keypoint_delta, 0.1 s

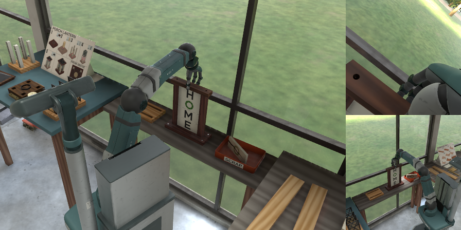R 117 822 1367, -11 99 -5, 64 11 76, 34, tips 14 18 127, 24 67 125, 3 68 123. Base. Camera 1118, 2 59 80, 100 -3 0

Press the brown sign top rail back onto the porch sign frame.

R500513501509500509490498486t501533493i499486496m501486494 B500500500
